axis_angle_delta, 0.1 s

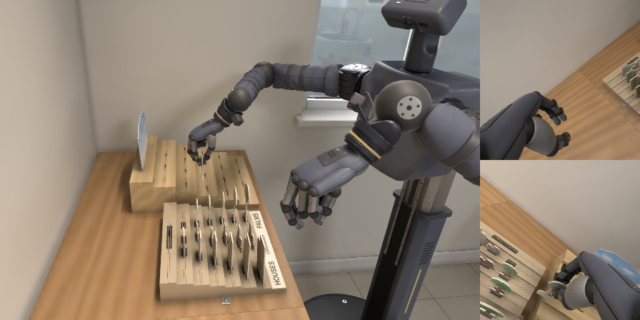R 580 -215 1032, 4 -1 -100, 99 -16 4, 0, tips 15 39 124, 24 52 125, 6 53 124, -10 41 56, -22 41 51. L 529 350 1203, 0 0 -100, -99 17 0, 19, tips 15 -30 124, 24 -64 125, 7 -64 125, -10 -40 66, -21 -39 60. Base. Camera 807 781 1549, -30 -84 -45, -95 31 6

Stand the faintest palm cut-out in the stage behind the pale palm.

right position: 3.1 4.3 0.7; rotation: 0.00 -1.00 0.01 0.7; gripper: 0.1; thumb: 0.2 1.6 -0.7; index: -0.2 -0.9 -0.4; middle: 0.0 -0.6 -0.3; ring: 0.0 0.2 -0.1; little: 0.0 0.1 -0.1
left position: 0.0 0.0 0.0; thumb: 0.0 0.0 0.0; index: 0.0 0.1 0.0; middle: 0.0 0.0 0.0; little: -0.1 0.0 0.0
base: 0.0 0.0 0.0
